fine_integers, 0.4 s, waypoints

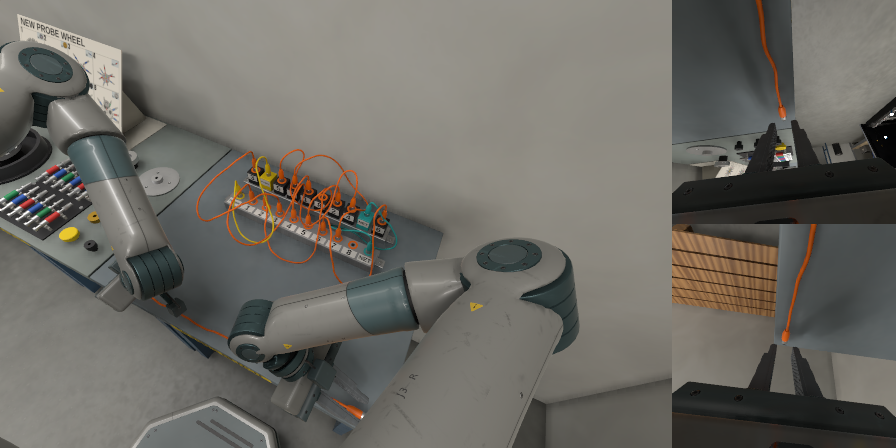R 360 -301 47, 0 -71 -70, 100 0 0, 27. L 363 264 47, 0 71 -71, -100 0 0, 27. Base. Camera 263 -250 682, 58 20 -79, 42 -90 8
36033,-30055,4719,17608,17521,-7292,2694,36285,26377,4678,-17589,17586,7285,2695,0,0,0

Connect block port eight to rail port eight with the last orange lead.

36019,-30209,1548,17734,17548,-7297,2694,36264,26349,1607,-17505,17664,7252,2695,12,-16,-2
